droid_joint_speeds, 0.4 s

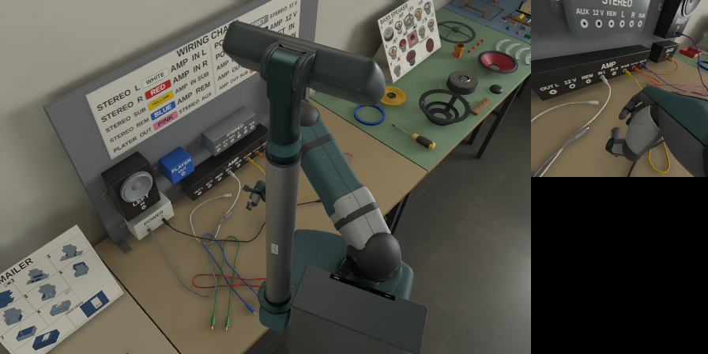R joints -52 61 114 -32 53, 355 435 82, -25 46 -85, 96 19 -18, 10, tips 17 29 107, 17 65 108, 7 43 74. Torso joints 803. Base. Camera -473 30 1326, 59 24 -77, 38 -93 0

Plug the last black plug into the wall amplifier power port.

[0.46, -0.09, 0.20, -0.24, -1.19, 0.90, 0.000, 0.000, 0.000, 0.000, 0.000, 0.000, 0.000, 0.000, 0.000, 0.000, 0.000, 0.000, 0.000]
